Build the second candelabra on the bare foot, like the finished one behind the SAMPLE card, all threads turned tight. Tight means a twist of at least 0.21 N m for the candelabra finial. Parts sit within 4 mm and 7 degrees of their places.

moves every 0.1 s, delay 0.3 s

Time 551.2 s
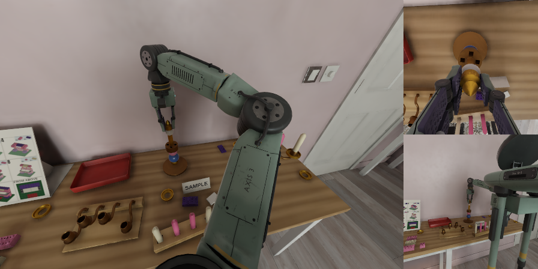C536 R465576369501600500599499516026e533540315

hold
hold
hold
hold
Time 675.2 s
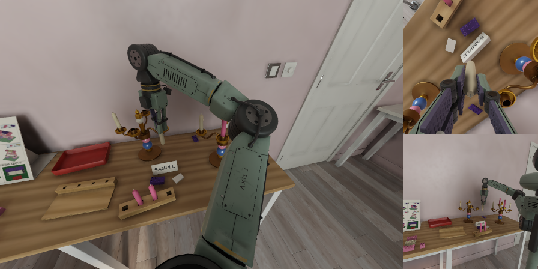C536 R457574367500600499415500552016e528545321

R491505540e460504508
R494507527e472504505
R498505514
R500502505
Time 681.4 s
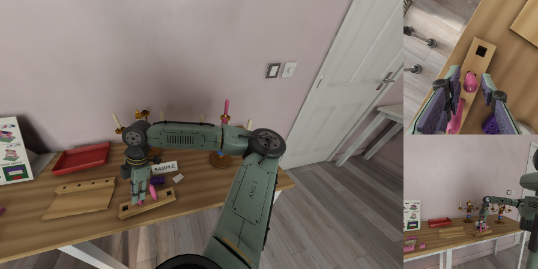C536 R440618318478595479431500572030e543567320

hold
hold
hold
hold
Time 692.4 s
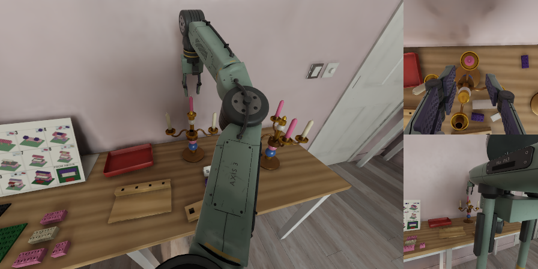C536 R490551405495597523598500520044e522537318

R517517451491508499500e540504479
R515526454491507500500e539507479
R514532457490507500500e536511480
R514536458490507500500e533514481
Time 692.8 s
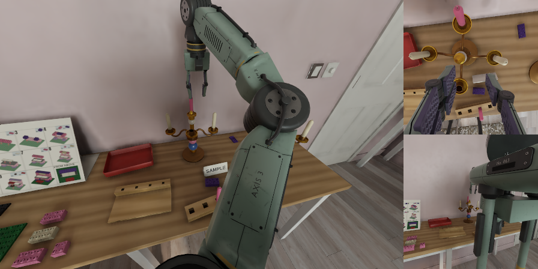C536 R498550381500599512600499508044e539534307

R514537460491507500500e531516481
R514537459491507501500e531517480
R513536459490507501500e528516480
R513537459490507501500e527517478
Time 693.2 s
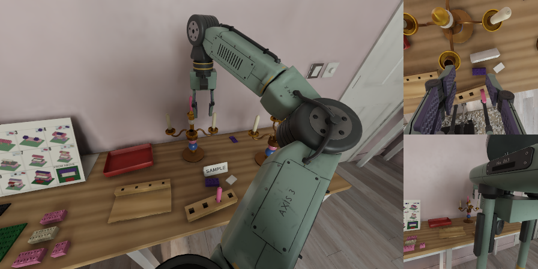C536 R502562366500600502600500499044e551537300

R513537460491507501500e526518477
R513537459491508502500e525518475
R513537458491508502500e524519473
R513537459491507502500e522520473
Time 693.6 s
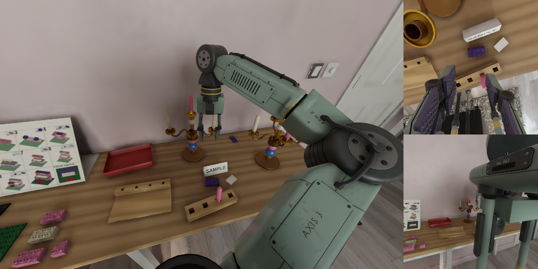C536 R508577349499599490599500489044e563544291

R512535461491507502500e520520473
R511533463492507502500e517517473
R509526470494505502500e511506474
R507518480496503501500e505494478
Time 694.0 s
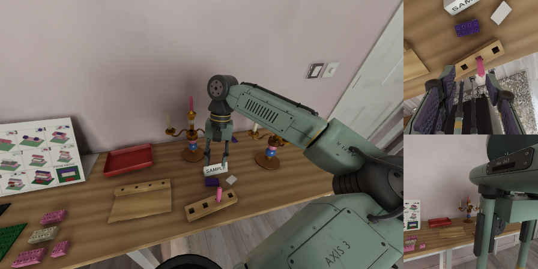C536 R513593331495597478598500479044e573552280

R504509490497502500500e501492488
R501503496e500496496
hold
hold
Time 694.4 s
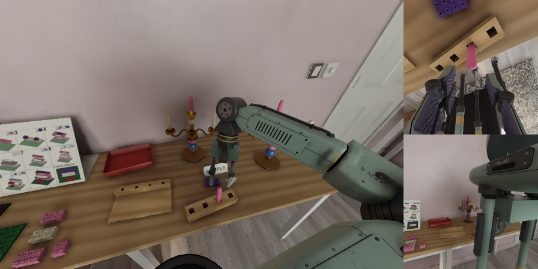C536 R517603320491595471596500472044e578555269

R500512501500500500486
R500524500
R500530500
R500528500
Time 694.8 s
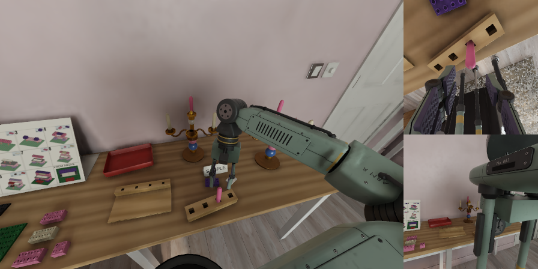C536 R517604320491595470596500471044e578554268

R500522500e502508501
R500513500
hold
R500502500
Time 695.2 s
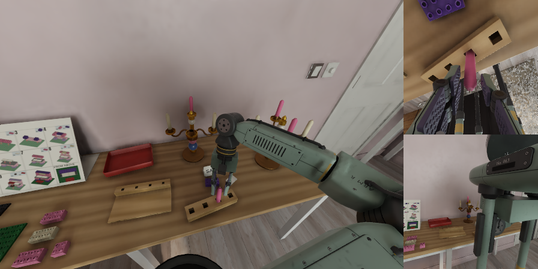C536 R517616320491595470596500471030e580560269

hold
R500500500500500500482
hold
hold
hold
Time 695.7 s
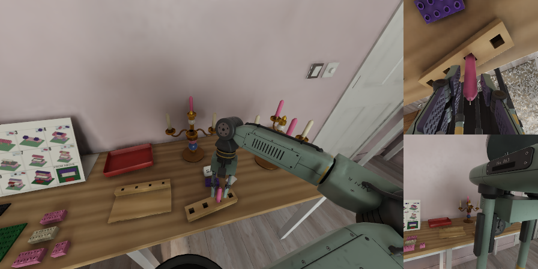C536 R517618320491595470596500471030e580561269

hold
hold
hold
hold
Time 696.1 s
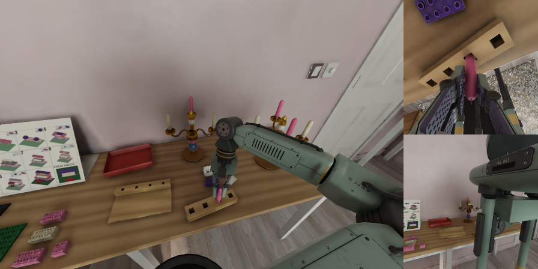C536 R517618320491595470596500471017e580561269

R500487500
R499473501
R497461505500501500500
R495458510500503500500e491478506
R491459517500509500500e488474509
R488463522500515500500e486476512
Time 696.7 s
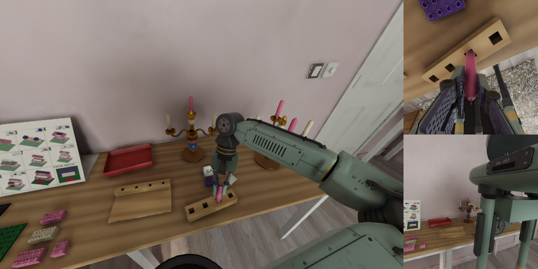C536 R517612320491595470596500471017e579558268

R486464526500519501500e488486517
R487466525500519501500e490494519
R487465525500519500500e489492518
R487466525500519500500e488495520
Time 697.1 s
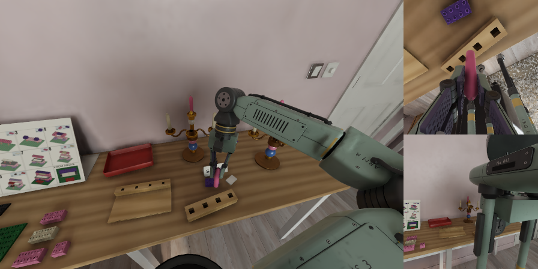C536 R513593328487595472590500456017e574547274

R487466525500518500500e486492519
R487466525500518500500e486492519
R486466526500519500500e485492520
R485468528500519500500e482490520
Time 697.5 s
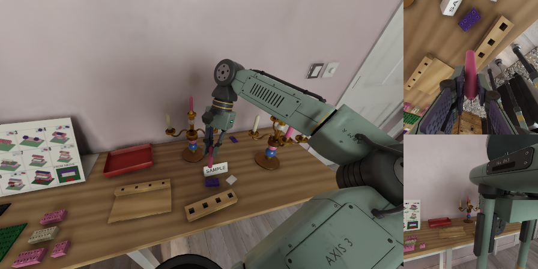C536 R508580337480595476576500435017e570545280

R484473530501519500500e481494523
R483476533501519500500e479494523
R482484535501518500500e478495523
R482492535500517500500e479501525
